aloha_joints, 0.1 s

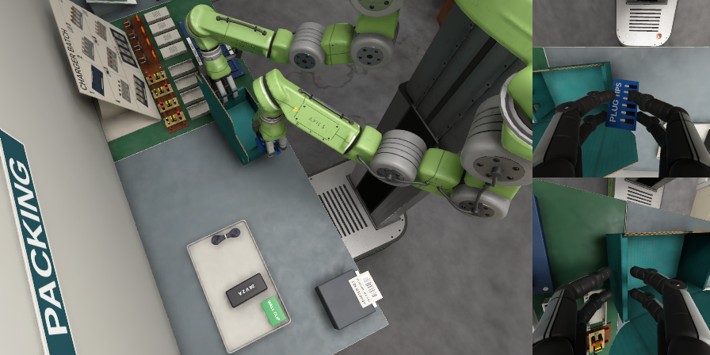R joints 41 -10 61 45 74 -145 -77, 396 -389 887, -3 38 -93, -12 92 38, 24, tips 18 -20 147, 18 20 146, -18 20 146, -18 -20 147. L joints -52 -18 85 38 46 -129 8, 351 -143 970, 3 -4 -100, 0 100 -4, 17, tips 18 17 144, 18 -16 143, -18 -27 146, -18 29 147. Torso joints 782. Base. Camera 530 280 1886, -13 -33 -93, -92 40 -2
[-0.902, -0.306, 1.476, 0.670, 0.801, -2.244, 0.136, 0.13, 0.018, 0.017, 0.144, 0.018, -0.016, 0.143, -0.018, -0.027, 0.146, -0.018, 0.029, 0.147, 0.724, -0.182, 1.067, 0.791, 1.298, -2.536, -1.338, 0.19, 0.018, -0.020, 0.147, 0.018, 0.020, 0.146, -0.018, 0.020, 0.146, -0.018, -0.020, 0.147, 0.782, 0.000, 0.000, 0.000]

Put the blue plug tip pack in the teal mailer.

[-0.901, -0.303, 1.474, 0.667, 0.803, -2.246, 0.136, 0.13, 0.018, 0.017, 0.143, 0.018, -0.016, 0.144, -0.018, -0.014, 0.143, -0.018, 0.012, 0.142, 0.720, -0.187, 1.047, 0.810, 1.280, -2.514, -1.355, 0.13, 0.018, -0.016, 0.147, 0.018, 0.017, 0.146, -0.018, 0.016, 0.147, -0.018, -0.016, 0.147, 0.782, 0.000, 0.000, 0.000]
